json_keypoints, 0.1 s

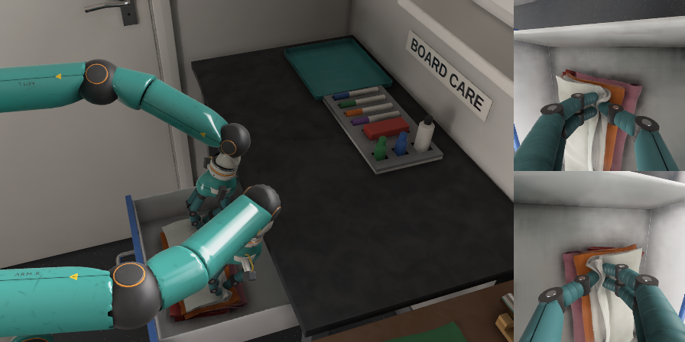R 572 -129 735, -35 0 -94, -94 -1 35, 2, tips 0 -9 143, 12 11 146, -12 10 146. L 573 59 736, -35 -1 -94, 94 1 -35, 0, tips 0 7 143, 12 -10 145, -12 -10 146. Base. Camera 464 -734 1622, 21 70 -68, 95 -30 -1
{"right": {"points": [613.9, -129.3, 847.6, 582.1, -128.7, 731.4, 561.1, -128.9, 739.3], "thumb": [0.0, -8.8, 143.5], "index": [11.5, 11.0, 146.0], "middle": [-11.5, 10.5, 145.9]}, "left": {"points": [614.8, 60.0, 848.7, 581.9, 59.1, 732.8, 563.2, 58.9, 739.9], "thumb": [0.0, 7.0, 142.8], "index": [11.5, -9.6, 145.3], "middle": [-11.5, -10.3, 145.9]}, "base": [0.0, 0.0, 0.000]}

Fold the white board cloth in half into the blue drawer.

{"right": {"points": [611.8, -129.0, 847.9, 583.1, -128.2, 731.0, 564.2, -128.4, 737.4], "thumb": [0.0, 7.8, 134.4], "index": [11.5, -4.4, 139.1], "middle": [-11.5, -4.1, 139.2]}, "left": {"points": [613.5, 60.0, 848.7, 584.0, 59.6, 732.0, 565.1, 59.4, 738.5], "thumb": [0.0, -7.7, 134.8], "index": [11.5, 4.2, 139.1], "middle": [-11.5, 4.6, 139.0]}, "base": [0.1, 0.0, 0.000]}
